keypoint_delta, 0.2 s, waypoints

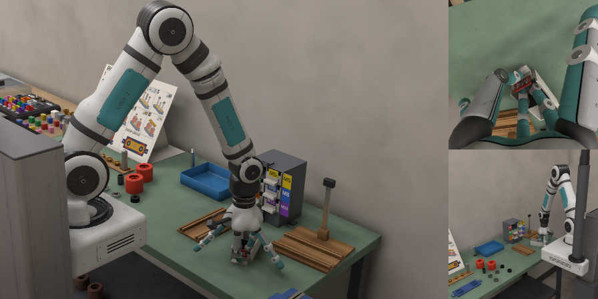R 80 828 1284, 1 100 0, 31 0 95, 7, tips 0 -14 147, 111 -36 131, 6 8 151, -7 8 149, -113 -36 129. Base. Camera 852, 2 38 92, 100 -4 0

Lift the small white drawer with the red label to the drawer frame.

R499500498503501510499501496t500522487i497501502m488484483r511485485l504502504 B500500500
